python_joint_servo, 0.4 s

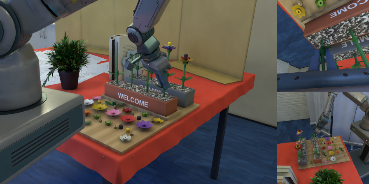R joints -117 -60 -122 119 -113 49 -77, 566 -199 126, 41 -29 -86, 58 81 1, 13. Torso joints 563. Base. Camera -351 -485 442, 86 37 -34, 40 -91 4
arm.servo_j([-2.045, -1.044, -2.134, 2.073, -1.980, 0.860, -1.339])
arm.gripper.move(0.013)
torso.move(0.563)
base.move(0.000, 0.000, 0.000)

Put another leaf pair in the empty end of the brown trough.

arm.servo_j([-2.045, -1.044, -2.134, 2.073, -1.979, 0.860, -1.340])
arm.gripper.move(0.025)
